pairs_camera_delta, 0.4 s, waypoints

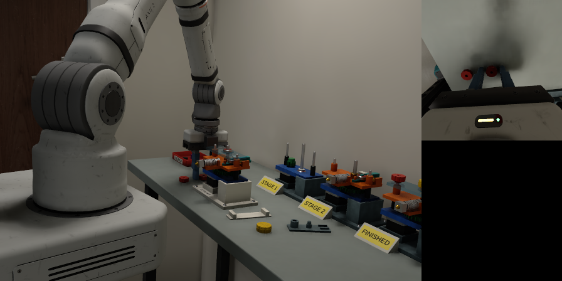R -19 92 1215, -6 98 19, 91 -3 42, 36. Base. Camera 349, 5 -98 -20

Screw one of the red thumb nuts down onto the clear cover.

position x=+0 y=+0 z=+0 grip=-36
